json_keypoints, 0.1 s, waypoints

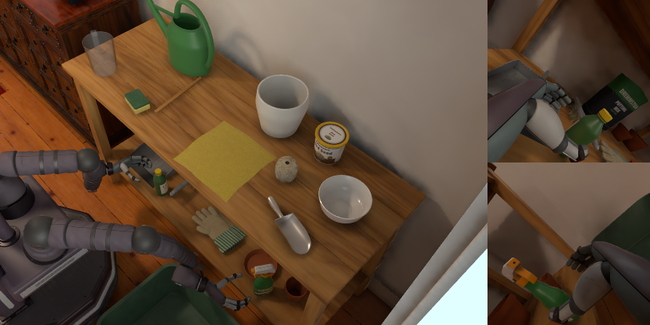R 533 -709 336, 88 -44 -16, -45 -89 0, 86, tips 15 -9 140, 21 92 141, 4 93 140, -12 93 136, -28 96 121. L 597 30 338, 36 -92 -14, -93 -36 -2, 86, tips 15 8 139, 21 -93 140, 4 -93 140, -12 -93 136, -27 -96 121. Camera -29 -1220 2106, 45 43 -79, 71 -70 2
{"right": {"points": [427.2, -656.3, 355.5, 556.9, -662.0, 336.4, 509.1, -757.0, 336.0], "thumb": [15.2, -8.9, 139.8], "index": [20.6, 92.4, 140.9], "middle": [3.8, 92.6, 140.4], "ring": [-12.1, 93.0, 136.1], "little": [-27.7, 95.6, 120.8]}, "left": {"points": [554.2, 140.3, 355.1, 547.9, 10.5, 337.0, 646.7, 48.6, 339.4], "thumb": [15.0, 8.2, 139.4], "index": [20.9, -92.8, 140.3], "middle": [4.4, -92.6, 140.3], "ring": [-12.4, -93.3, 135.8], "little": [-27.4, -96.0, 120.7]}}

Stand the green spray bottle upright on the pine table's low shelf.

{"done": true}
